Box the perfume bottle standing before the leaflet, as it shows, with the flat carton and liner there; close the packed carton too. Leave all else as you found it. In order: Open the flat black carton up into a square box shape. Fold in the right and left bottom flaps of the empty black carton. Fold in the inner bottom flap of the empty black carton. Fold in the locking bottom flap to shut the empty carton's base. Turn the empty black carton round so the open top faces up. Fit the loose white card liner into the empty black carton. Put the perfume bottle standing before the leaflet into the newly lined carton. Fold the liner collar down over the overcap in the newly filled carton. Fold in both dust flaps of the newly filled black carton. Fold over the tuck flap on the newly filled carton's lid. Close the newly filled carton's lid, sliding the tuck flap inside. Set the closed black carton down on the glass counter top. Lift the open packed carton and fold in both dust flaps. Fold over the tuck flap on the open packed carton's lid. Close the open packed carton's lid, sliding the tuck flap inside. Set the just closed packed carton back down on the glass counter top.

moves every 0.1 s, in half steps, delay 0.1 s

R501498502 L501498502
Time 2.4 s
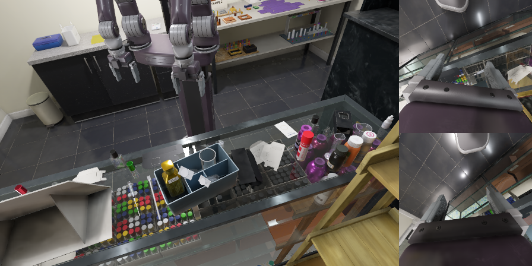C545 R403632478500600499596500470094e405520520 L478630434500600501595500469094e489523482

R499492503 L501492502
R499478503e501482502 L499478503e501482502
R500462504e501464502 L500462504e501464502
R502452504e500454500 L500450504e501454502
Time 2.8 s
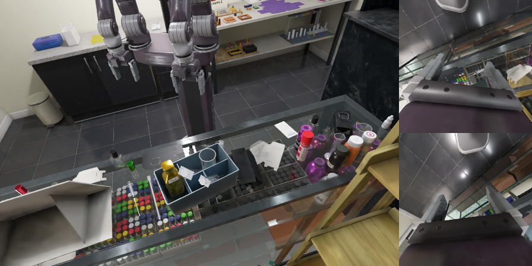C545 R403628478500600500596500470094e406516521 L478625434500600501595500469094e490519482

R501452502e501456502 L501450502e501456502
R501458502e499460498 L501458502e499458498
R499474503e500468491 L501474502e498468492
hold
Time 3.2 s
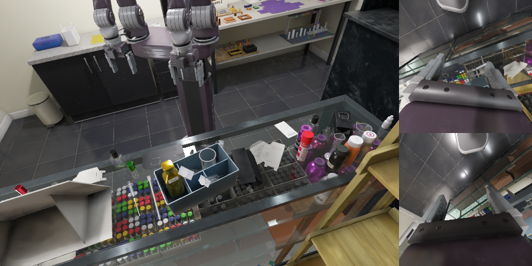C545 R403620478500600499596500470094e406508520 L478617434500600501595500469094e489511482

hold
L499500503
hold
hold
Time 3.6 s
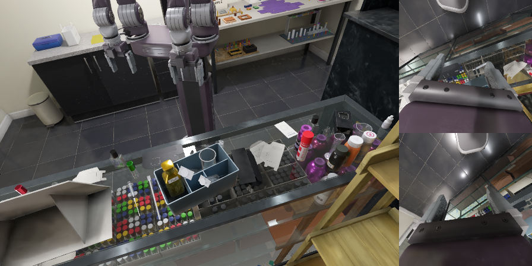C545 R403620478500600500596500470094e405507520 L478617434500600501595500469094e489510482

B502499503
B507496513
B514492527
B522489542
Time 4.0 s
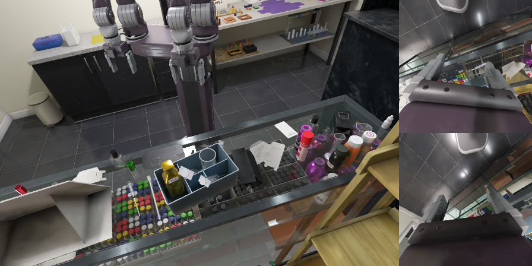C545 R404619475500600499597500474094e404507516 L481617434500600501596500473094e489510481

B530486555
B535483565
B539481572
B541481576
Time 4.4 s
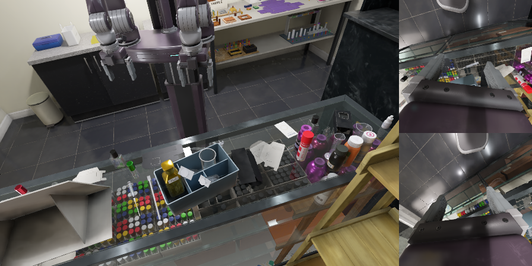C545 R407620454500600500600500492094e400508496 L489617428500600501600500490094e490510476

B542481577
B541481574
R504498503 B538482570
B533484562
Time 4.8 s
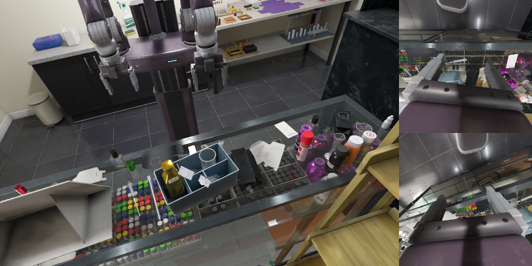C545 R415620431501600500599500513094e400508470 L502617423500600501599500512094e493510470

B527487552
B521490539
B513494524
hold
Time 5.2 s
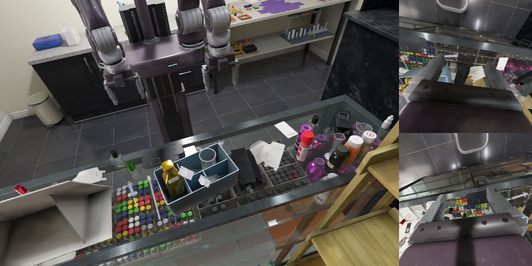C545 R423620419501600500597499525094e403507457 L510617421500600501597500524094e495510468

hold
hold
hold
hold
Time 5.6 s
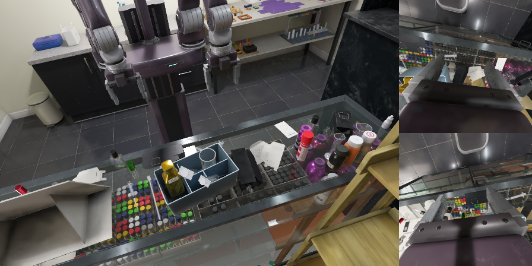C545 R423619420500600500597500525094e403507457 L510617423500600501597500524094e495510468

hold
hold
hold
hold
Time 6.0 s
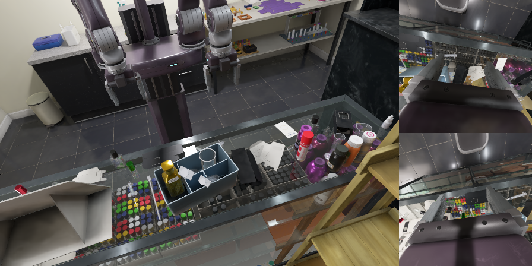C545 R423620419500600500597500525094e403508456 L510617421500600501597500524094e495510468

hold
R498498501499502498500 L496498500
R491502491499518494500 L477500489500506500500
R482504482499538489500 L453500479500514500500
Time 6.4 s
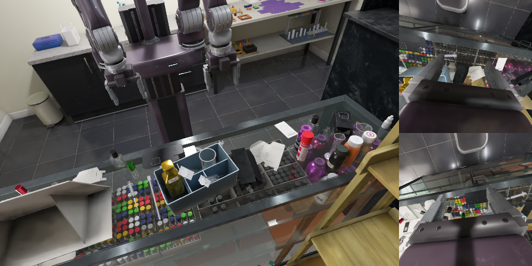C545 R423620419502600499598498520094e403508456 L508617421500600501597500523094e494511467

R471506474500560482500 L426500466500524500500
R463506467500574478500 L408502457500532500500
R459508465502580474500 L399504453498540501500
R461508464506582472500 L399508453498546501500
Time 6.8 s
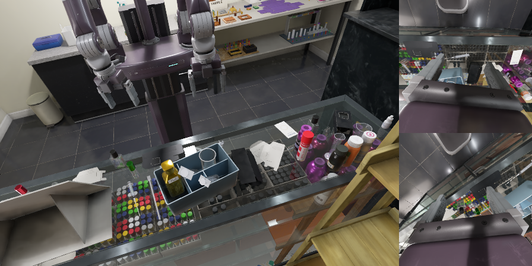C545 R416621412517599496594483472094e397509453 L491618412500600501600500501094e487513462

R463506463510580472500 L401510452498550501500
R464506465514578470500 L402514454499552503500
R466508464517578471500 L402520454499556503500
R467508465518576470500 L405528454498560501500
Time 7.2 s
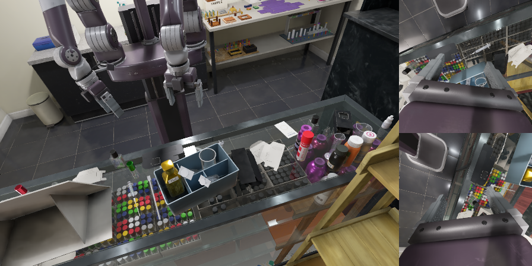C545 R409623404534594492558472424094e390512446 L471621402500600501594500465094e478518454

R470504473519562475500 L407536455498566501500
R478502480515546481500 L411542458498570501500
R490500489508526489500 L417554461498576501500
L425566464498580501500
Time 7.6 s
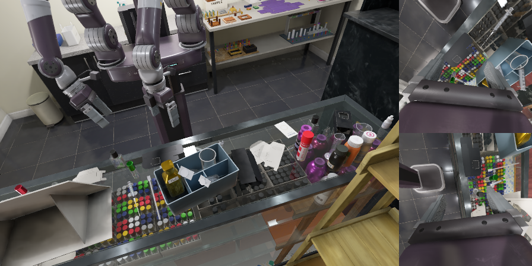C545 R404624398544589488524476406094e384515442 L453631393501600501565500424094e467529444

R502498504 L441580472499576503500
L456588480497562504500
L474582489496538502500
L488564495498518501500
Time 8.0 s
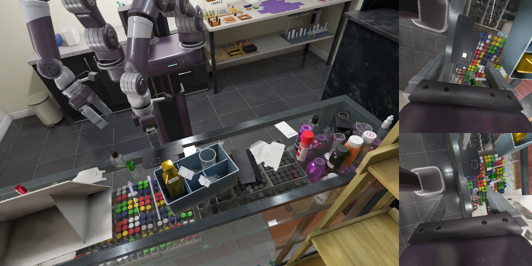C545 R404624398544589488523475406094e384515442 L443648388500600501527500404094e460543436

L497536499
hold
hold
hold
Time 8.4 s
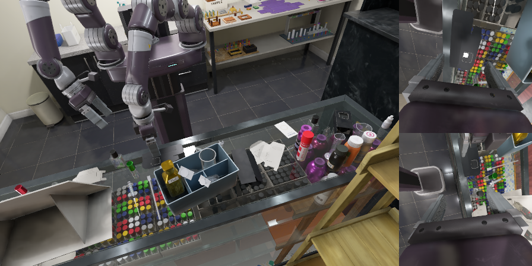C545 R404624398544589488524475406094e384515442 L442652388500600500525500403094e459547435

hold
hold
R502496504 L504496503
R503496505
hold
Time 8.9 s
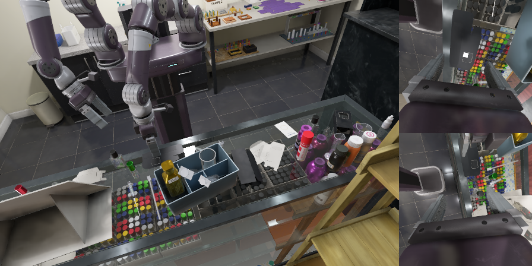C545 R404624398544589488524475406094e384515442 L442652388500600500525500403094e460547435

hold
L502498504
L502500504
L502516504
L501536506
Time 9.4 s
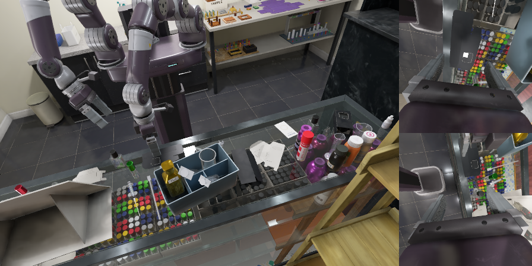C545 R404624399544589488524475406094e384515442 L442653388500600500525500403094e459547435

L499556507
L500568509
L500562509
L501548506
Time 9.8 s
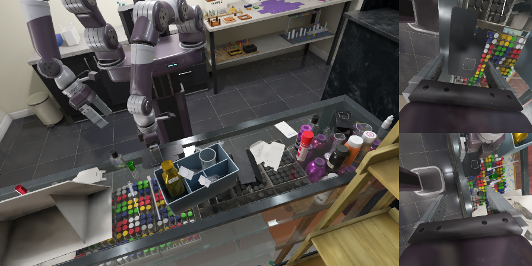C545 R404624398544589488524475406094e384515442 L442666389500600501525501403094e458556432

L500524504
L502508504
hold
hold
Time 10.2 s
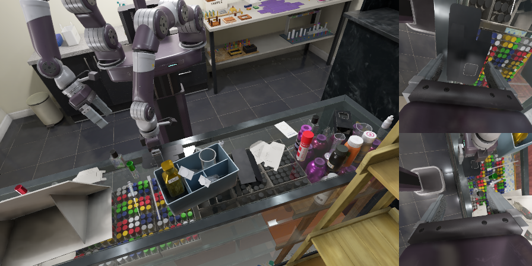C545 R404624399544589488524475406094e384515442 L442670389500600500525500403094e458559431

hold
L501502502
L501506502
L501506502
L501506502
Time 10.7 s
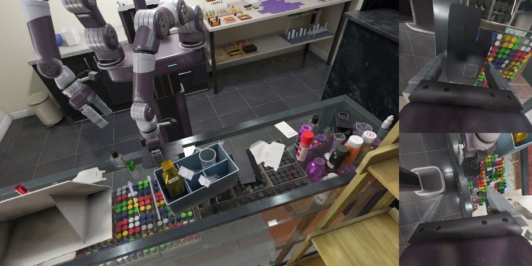C545 R404624399544589488524475406094e384515442 L442671389500600500525500403094e458560431

L501504502
L501504502
L502498504
hold
